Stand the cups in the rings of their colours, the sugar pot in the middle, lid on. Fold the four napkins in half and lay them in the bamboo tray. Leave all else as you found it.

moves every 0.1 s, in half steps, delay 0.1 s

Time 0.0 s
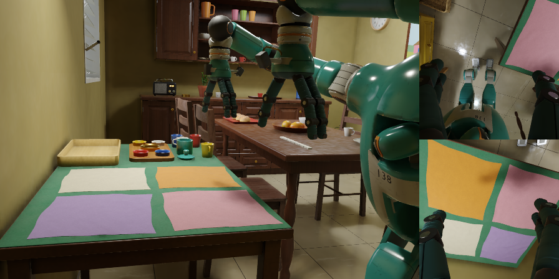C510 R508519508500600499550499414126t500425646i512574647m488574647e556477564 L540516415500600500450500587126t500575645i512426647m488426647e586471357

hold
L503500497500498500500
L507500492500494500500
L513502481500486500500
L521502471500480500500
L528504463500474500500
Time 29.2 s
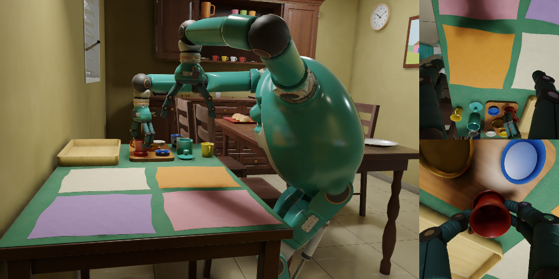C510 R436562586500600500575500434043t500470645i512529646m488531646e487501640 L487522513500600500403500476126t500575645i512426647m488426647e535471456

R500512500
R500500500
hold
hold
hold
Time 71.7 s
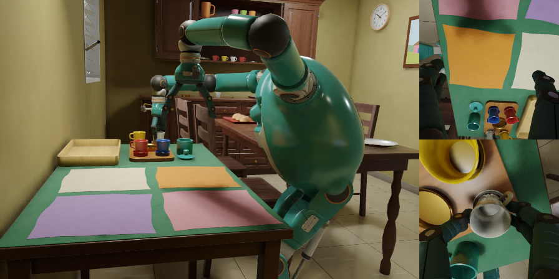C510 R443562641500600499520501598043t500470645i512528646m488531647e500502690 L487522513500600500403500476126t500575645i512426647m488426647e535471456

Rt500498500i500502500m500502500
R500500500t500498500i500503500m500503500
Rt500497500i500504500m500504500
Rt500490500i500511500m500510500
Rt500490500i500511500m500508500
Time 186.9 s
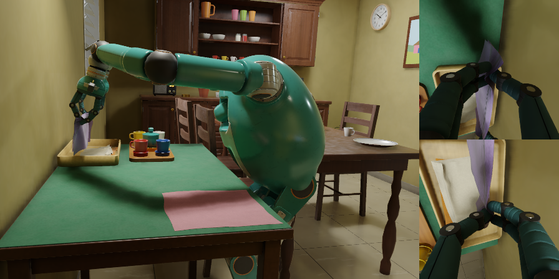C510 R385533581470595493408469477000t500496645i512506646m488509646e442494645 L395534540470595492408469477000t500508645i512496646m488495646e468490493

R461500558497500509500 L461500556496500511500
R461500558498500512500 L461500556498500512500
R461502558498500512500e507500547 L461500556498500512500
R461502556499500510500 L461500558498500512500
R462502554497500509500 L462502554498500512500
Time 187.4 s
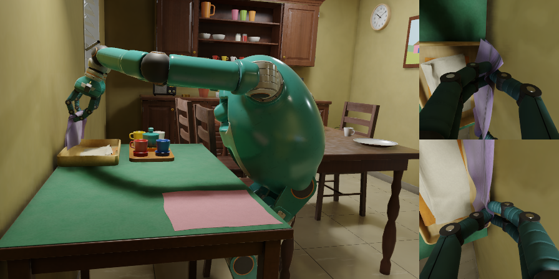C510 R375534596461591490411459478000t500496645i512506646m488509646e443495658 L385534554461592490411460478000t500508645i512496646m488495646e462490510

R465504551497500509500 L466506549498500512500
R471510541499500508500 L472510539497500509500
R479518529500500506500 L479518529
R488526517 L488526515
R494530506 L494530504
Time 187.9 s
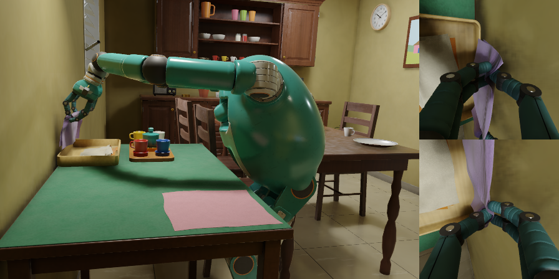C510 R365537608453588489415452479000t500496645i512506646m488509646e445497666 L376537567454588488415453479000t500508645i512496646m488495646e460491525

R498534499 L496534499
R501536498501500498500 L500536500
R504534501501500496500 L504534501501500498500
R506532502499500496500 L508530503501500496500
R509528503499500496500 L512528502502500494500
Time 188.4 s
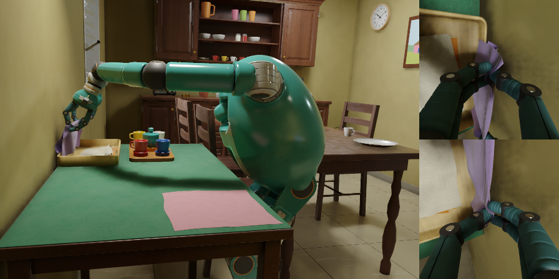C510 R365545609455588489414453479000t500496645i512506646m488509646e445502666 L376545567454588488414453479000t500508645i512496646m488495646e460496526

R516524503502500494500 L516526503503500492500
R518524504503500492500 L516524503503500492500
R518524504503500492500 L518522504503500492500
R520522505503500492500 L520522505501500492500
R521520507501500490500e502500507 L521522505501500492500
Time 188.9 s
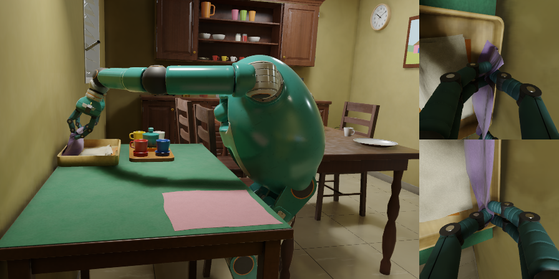C510 R370553610460591490411459478000t500496645i512506646m488509646e445505667 L380552568461591490411460478000t500508645i512496646m488495646e460499525

R521522507501500490500e502500507 L521522505503500492500
R520520505503500492500 L520520503503500492500
R522520503503500492500 L522520503503500491500
R521520505501500492500 L521520505503500491500
R521520505501500492500 L521520505501500492500
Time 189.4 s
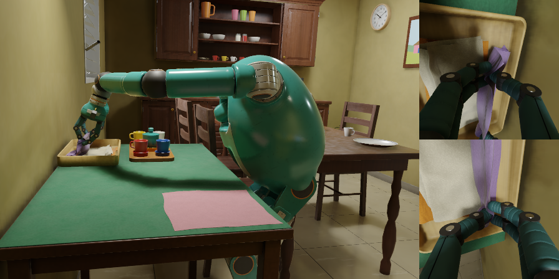C510 R376558611468594492408467477000t500496645i512506646m488509646e446506669 L386558570468594492408467477000t500508645i512496646m488495646e460502524

R521520505503500492500 L521518505501500492500
R523520506503500492500 L523518506503500492500
R523518506501500492500 L524518504503500492500
R523516506501500492500 L524518504501500492500
R523516508503500492500 L523518506501500492500
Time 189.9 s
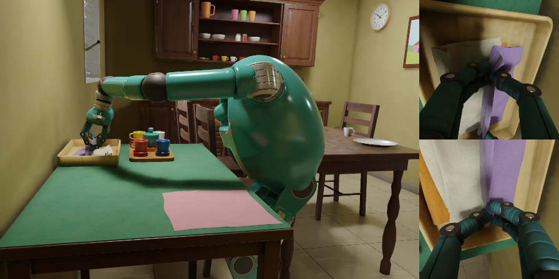C510 R382563613475597493406474477000t500496645i512506646m488509646e447508671 L393563571475597494406474477000t500508645i512496646m488495646e461505522

R521516507502500494500 L521518505502500494500
R518514504502500494500 L518514504501500496500
R512510502 L512508502501500496500
R508506501501500498500 L508506503
R504504501 L504504501
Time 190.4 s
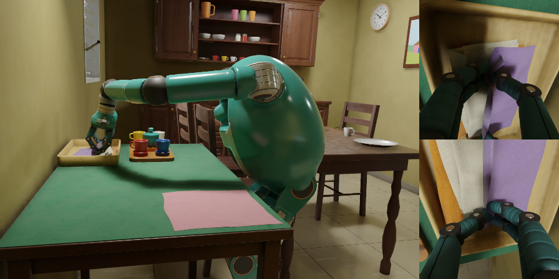C510 R387567614479598495405479477000t500496645i512506646m488509646e448510673 L397567572480598495405479476000t500508645i512496646m488495646e461507521

hold
hold
hold
R502500501501500498500 L503500499501500498500
R506498502 L504500499
R508498501501500498500 L508500501501500498500
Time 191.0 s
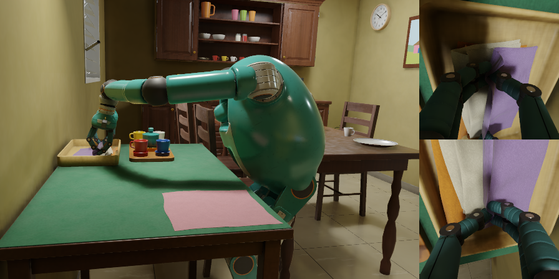C510 R388567614480598495405480477000t500496645i512506646m488509646e448510673 L398567572480598495405480476000t500508645i512496646m488495646e461507521

R509498503501500496500t500521487i500482491m500484493 L510498501501500496500t500477487m500517491
R508500503499500496500t500513491i500490494m500491495 L508498501t500485491i500510494m500510494
R506498502499500496500t500496498i500504498m500503499 L506500500499500496500t500501498i500495499m500495499
R508500503502500494500t500484501i500514501m500512501 L506500500500500494500t500513500i500485500m500485500
R506498502502500494500t500481502i500515501m500514502 L506498500502500494500t500516501i500483501m500483501
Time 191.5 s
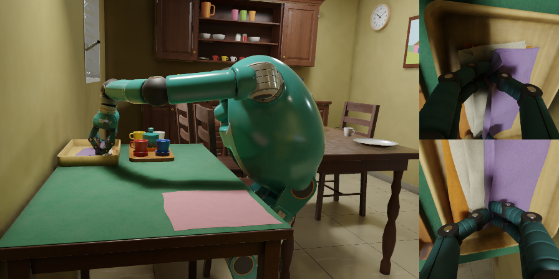C510 R390567615484599496404483476000t500494643i512508645m488510645e448510674 L400567573484599495404483476000t500508644i512494645m488493645e461507520

R506500502501500496500m500510502 L506498500501500496500
R506498502501500496500t500494500 L506500500501500496500t500505501i500494501m500494501
R506500502502500494500t500499500m500501500 L506498502502500494500m500499500
R504498501 L506498502
R504494501501500496500 L504494501501500496500
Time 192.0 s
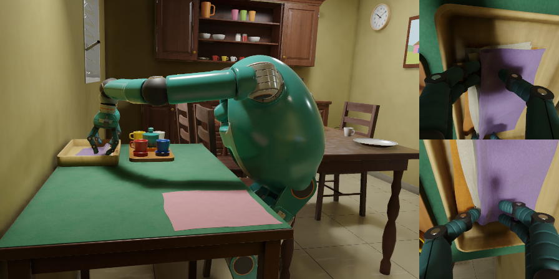C510 R392567615488599497404488476027t500477645i512522646m488521647e448509673 L402567573488599497404488476027t500522646i512478647m488478646e461507520

R504488501499500496500i500499500 L504490499501500496500
R502482501499500496500 L502480501
R501476503 L502474501499500497500
R500470500501500498500 L500470500
R500470500 L500470500501500498500
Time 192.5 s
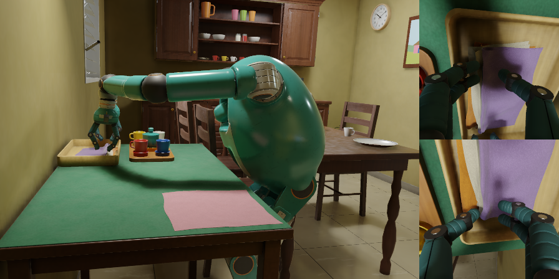C510 R392562616491600497403491476026t500477645i512521646m488521647e447508673 L403562573491600497403490476027t500522646i512478647m488479646e461505521

R500470500501500498500 L501472498
R502470501e497478497 L501472498501500498500
R500470500501500498500 L500470500501500496500
R500472500501500498500 L500470500
R500480500 L500478500
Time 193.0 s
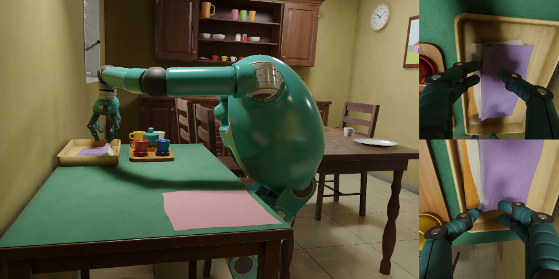C510 R392554616493600498403492476026t500477645i512521646m488521647e447503672 L403554573493600498403493476027t500522646i512478647m488479646e461501521

R500482500 L500482500
R500490500
L500498500
hold
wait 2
B499503500
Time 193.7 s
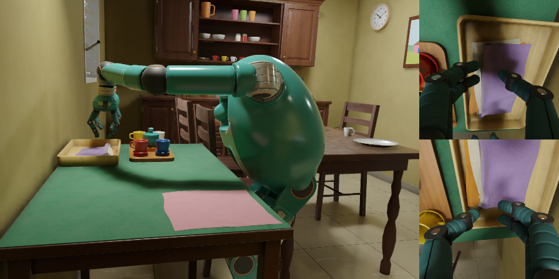C510 R393551616493600498403493476026t500477645i512521646m488521647e446501671 L403551573493600498403493476027t500522646i512478647m488479646e460499521

B497507500
B495511500
B493515500
B491519500
B489523500
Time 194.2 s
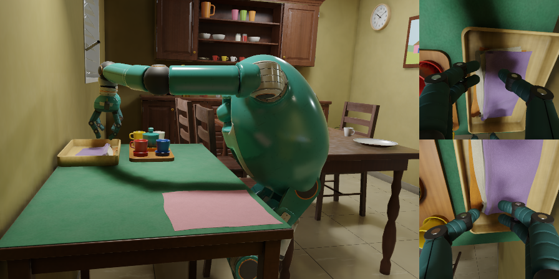C510 R396551611493600498403493476026t500477645i512521646m488521647e449501667 L406551568493600498403493476027t500522646i512478647m488479646e463499517

B487527500
B486530500
B485532500
B483534500
B483535500
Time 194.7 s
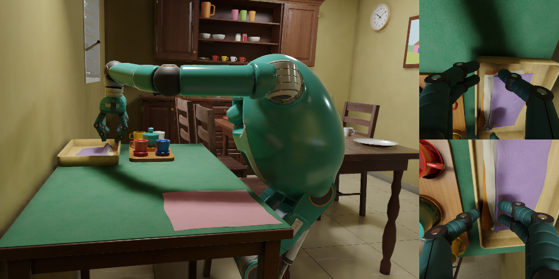C510 R406551596493600498403493476026t500477645i512521646m488521647e458501654 L416551553493600498403493476027t500522646i512478647m488479646e472499504

B483537500
B482538500
R500500500 B482537500
B482536500
B483535500
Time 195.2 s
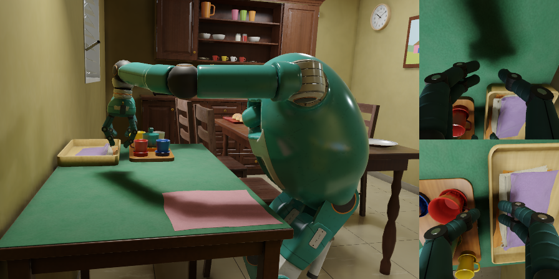C510 R417551579493600498403493476026t500477645i512521646m488521647e471501635 L428551536493600498403493476027t500522646i512478647m488479646e485499485

B484534500
B485532500
B486529500
B488526500
B489523500
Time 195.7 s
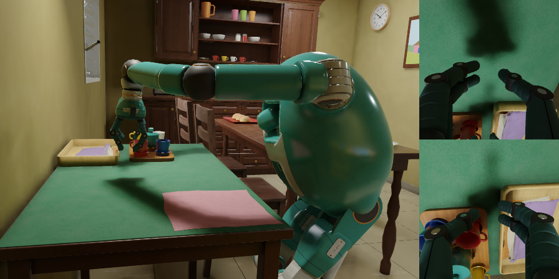C510 R430551562493600498403493476026t500477645i512521646m488521647e483501619 L440551519493600498403493476027t500522646i512478647m488479646e497499469

B491519500
B493514500
B495510500
B497506500
hold
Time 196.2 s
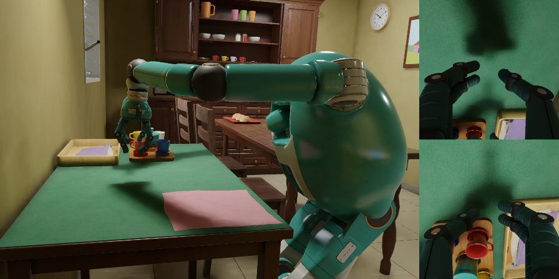C510 R435551554493600498403493476026t500477645i512521646m488521647e489501610 L446551511493600498403493476027t500522646i512478647m488479646e503499460

hold
hold
hold
hold
R506500494t500497500i500503500m500503500 L506500494t500502500i500498500m500498501
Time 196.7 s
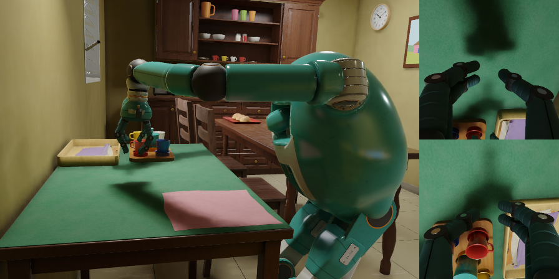C510 R435551554493600498403493476026t500477645i512521646m488521647e489501610 L446551511493600498403493476027t500522646i512478647m488479646e503499460

R513500488t500492500i500509500m500509500 L513500488t500509500i500492500m500492501
R523500476t500492500m500508500 L523500476t500508500
R533500465 L533500465501500498500m500494500
R543502456501500498500 L543502456
R547502451 L548502453501500498500
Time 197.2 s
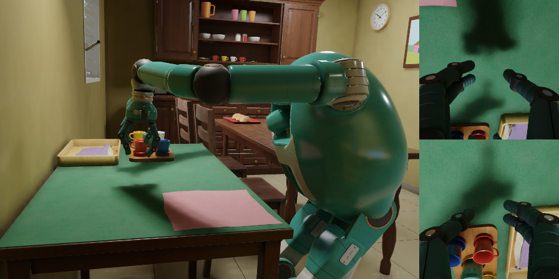C510 R441551548493600498403493476043t500469646i512529646m488529647e489502609 L452551505494600498403493476042t500530646i512471647m488471647e504500451

R549500449 L549502449
R549500451501500498500 L549500449501500498500
R549500449 L549500449501500496500
R549502449 L549500449
R549502449501500498500 L549502449
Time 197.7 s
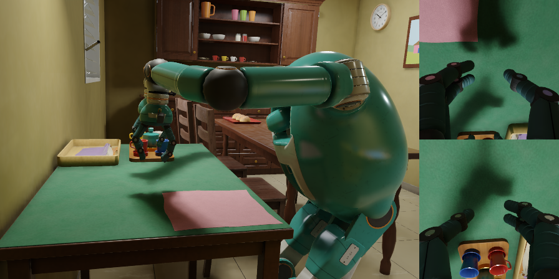C510 R453551536495600499403494476043t500469646i512530646m488530647e487503603 L464551493494600499403494476043t500531646i512470647m488470647e510501432

R549502449e492498468 L551502450499500497500
R549500449499500497500 L549500449
R549500449 L549500449501500496500
R549502449501500498500 L549500449
R549502449 L549502449
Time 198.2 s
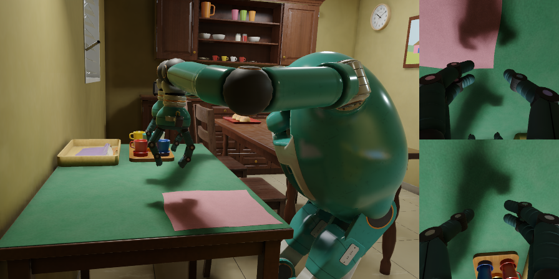C510 R469552521496600499403496476043t500469646i512530646m488530647e485504594 L479552477496600499403496476043t500531646i512470647m488470647e520502416

R549500449 L549502449501500498500
R549500449501500498500 L552502448
R549500449 L549500449499500497500
R549502449499500497500e502498452 L549500449499500496500
R549502449e501480454 L549500449
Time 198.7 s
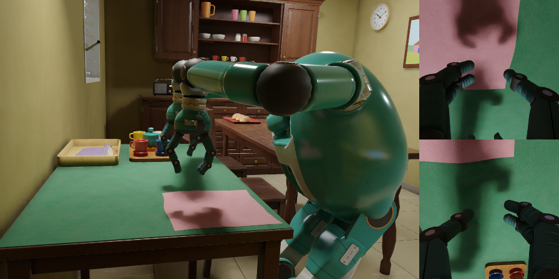C510 R482552507498600500403498476043t500469646i512530646m488530647e485506581 L493552463497600499403497476043t500531646i512470647m488470647e534500402

R549500449e502474452 L549500449
R549502449501500498500e503488448 L551502450501500498500
R549502451 L549502449
R548504453501500498500 L547504451501500498500
R543506456 L544506454
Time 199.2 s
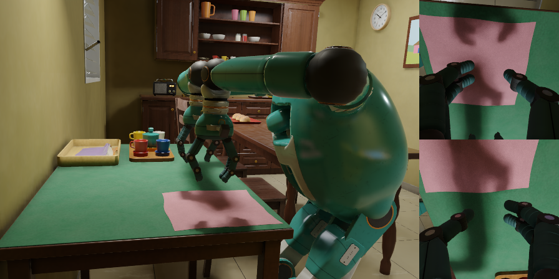C510 R496552493499600500403499476043t500469646i512530646m488530647e486502568 L507552449499600500403499476043t500531646i512470647m488470647e552494392

R533516465 L533514465501500498500
R524520474499500497500 L526520475
R513520486 L513520486
R506516496 L504516495
R500510500 L501510498
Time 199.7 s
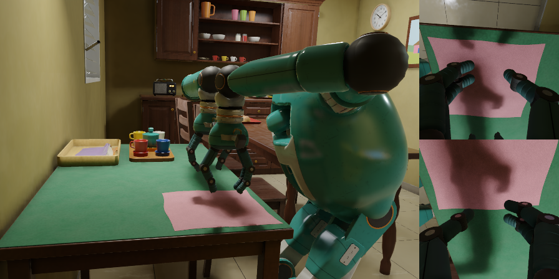C510 R503556486500600500403500476043t500469646i512530646m488530647e488505559 L514556442500600500403500476043t500531646i512470647m488470647e565489388

hold
R500500500
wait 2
R500502500 L499502502
R500506500 L499506502
R498514499 L502514501
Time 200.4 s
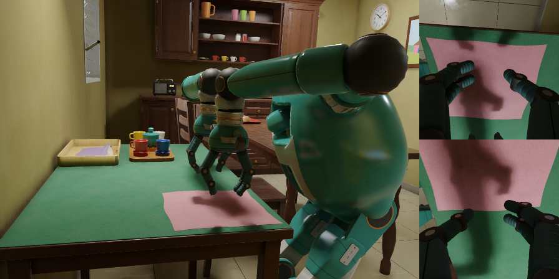C510 R503558486500600500403500476043t500469646i512530646m488530647e488506559 L514558442500600500403500476043t500531646i512470647m488470647e565489388

R498520499 L503520499
R497524501 L503524499
R497528501 L502526501
R498528499 L502528501
R500528500 L502528501
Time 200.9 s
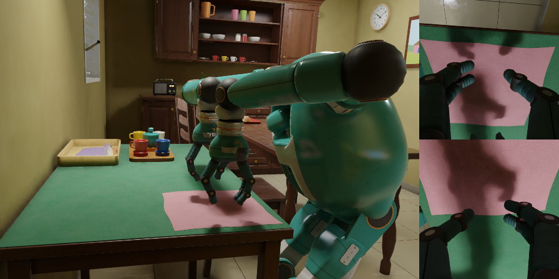C510 R503564486500600500403500476043t500469646i512530646m488530647e489509559 L514564442500600500403500476043t500531646i512470647m488470647e565492388

R500528500 L501526498498500499500
R498528499 L503526499
R498526499 L502524501
R498522499 L500522500
R500516500 L500516500
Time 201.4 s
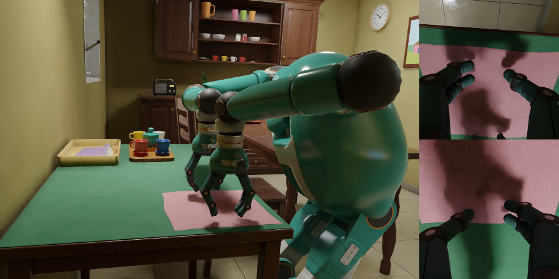C510 R502571486500600500403500476043t500469646i512530646m488530647e489513559 L515571442500600499403500476043t500531646i512470647m488470647e563496388

R500510500 L500510500
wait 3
R500500500
R500502500 L500502500
R500504500 L500504500
R500506500 L500506500
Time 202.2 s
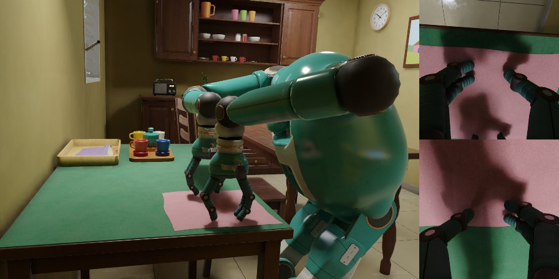C510 R502573486500600500403500476043t500469646i512530646m488530647e490515559 L515573442500600499403500476043t500531646i512470647m488470647e563497388

R500506500 L500506500
R500506500
R500506500 L500506500
hold
hold
L500504500i500499500
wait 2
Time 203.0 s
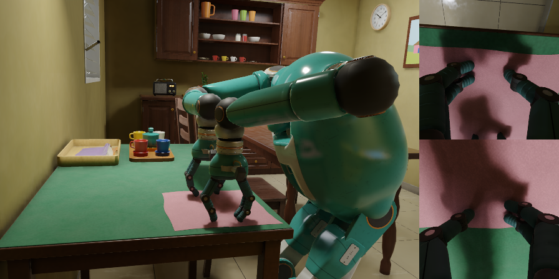C510 R502574486501600500403500476043t500469645i512530646m488530647e490515559 L515573442500600499403500476043t500531646i512470647m488470647e563498388

R500506500501500503500t500504500i500496500m500495500 Lt500494500i500505500m500505500
hold
R498504499t500504500i500496500m500495500 Lt500494500
Rt500504500i500496500m500495500 Lt500494500i500505500m500505500
Rt500504500i500496500m500495500 Lt500494500i500505500m500505500
Rt500504500i500496500m500495500 L501506498t500494500i500505500m500505500
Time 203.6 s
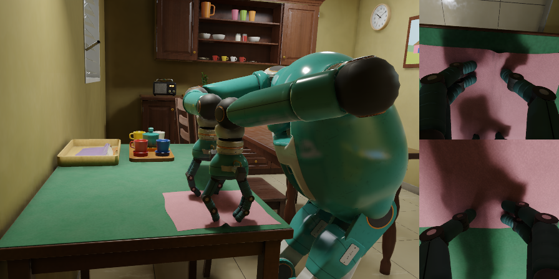C510 R502574486500600500403500476036t500472645i512525646m488524647e490515559 L515573442500600500403500476033t500525646i512475647m488474647e563497388

R497504501500500500500t500505500i500496500m500495500 Lt500494500i500505500m500505500
Ri500496500m500495500 L503504499t500494499i500505500m500505500
R497506501t500505500i500496500m500495500 Lt500493499i500505500m500505500
Rt500505500i500496500m500495500 Lt500494500i500505500m500505500
Rt500505500i500496500m500495500 Lt500495500i500505500m500505500
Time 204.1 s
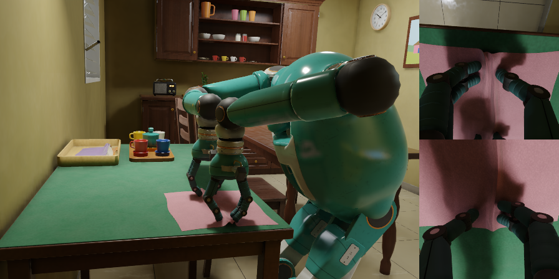C510 R502574486500600500403500476026t500476645i512520646m488519647e490515559 L515573442500600500403500476021t500518646i512481647m488479647e563497388

R498504499t500505500i500496500m500495500 L498506499t500495500i500505500m500505500
Rt500505500i500496500m500495500 Lt500495500i500506500m500505500
Rt500505500i500496500m500495500 Lt500495500m500505500
R499506502t500505500i500496500m500494500 L499504497t500495500i500506500m500505500
Rt500505500i500496501m500494500 Lt500495500i500506500m500506500
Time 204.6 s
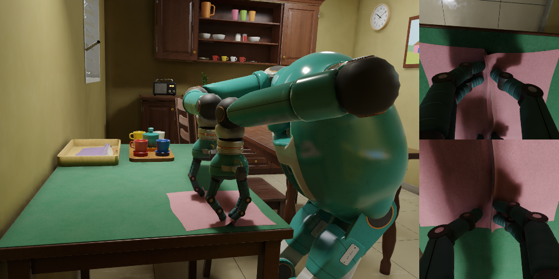C510 R502574486500600500403500476014t500482646i512514646m488512647e490515559 L515573442500600500403500476006t500510646i512487647m488485647e563497388

R497506501t500505500i500496501m500494500 Lt500494500i500506500m500506500
Rt500505500i500495500m500494500 Lt500494500i500507500m500506500
Rt500506500i500494500m500494500 Lt500498499i500502499m500506499
R502504501t500506499i500494499m500493499 Lm500507499
Rt500506499i500494499m500499499 L500506500m500508499
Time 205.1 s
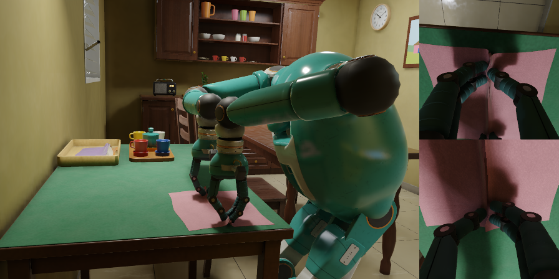C510 R502574486500600500403500476001t500489646i512508647m488507648e490515559 L515573442500600499403500476000t500506647i512490648m488491648e563497388

Rt500504499i500494499 L501504498t500494497i500506498m500505498
R499506502t500506497i500496498m500493497 Lt500484492i500513495m500511494
Rt500514493i500489494m500485494 Lt500476486i500519491m500517490
Rt500522487i500483490m500479490 Lt500473484i500521489m500520489
Rt500524486i500481490m500478489 Li500521490
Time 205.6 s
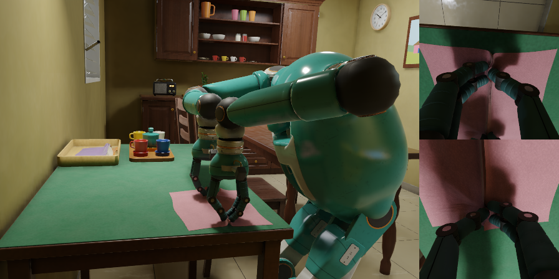C510 R502574486500600500403500476000t500491646i512505647m488506647e490515559 L515573442500600500403500476000t500507646i512490647m488493647e563497388

L501504498
hold
L501506498
hold
R501506503
L501504498
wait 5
R499502502 L501500498
R499498502 L501496498
R499494502 L501492498
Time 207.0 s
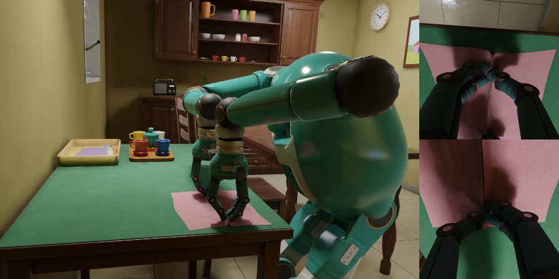C510 R502574486500600500403500476000t500493645i512504646m488504647e490515559 L515573443500600500403500476000t500506646i512491647m488493647e563497388

R499488502 L501486498
R499482502 L501482498
R499478502 L500478500
R499474502 L500474500501500498500
R499468502 L501468498t500475485
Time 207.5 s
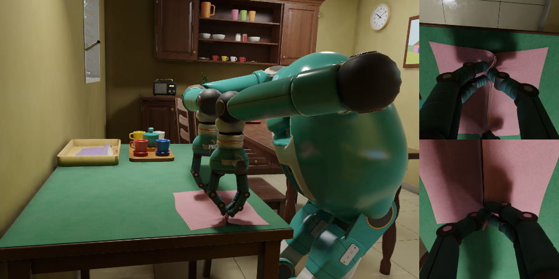C510 R502570485500600500403500476000t500493645i512503646m488504647e490513559 L515569443500600500403500476000t500505646i512491647m488493647e563496388

R499464502 L499464497
R499460502 L499460497
R499458502 L501460498m500520490
R499458502 L501458498
R499460502 L501458498
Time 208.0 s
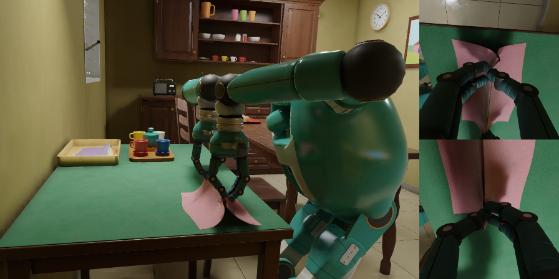C510 R502560485500600500403500476000t500493645i512503646m488504647e489508558 L515559443501600500403501476000t500505646i512491647m488493647e564491388

R499458502 L501458498
R499458502 L501460498500500500500
R499458502e498468499 L501460498
R499460502e497456501 L501458498
R499460502e497448501 L501458498
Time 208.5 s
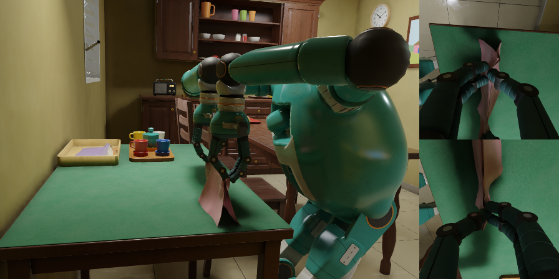C510 R502549485500600500403500476000t500493645i512503646m488504647e488501557 L515549443500600500403500476000t500505646i512491647m488493647e566487388

R499460502e500458500 L500460500
R500462500 L501464498
R498468499 L499468497
R499480502 L501478498
R499486502 L500486500
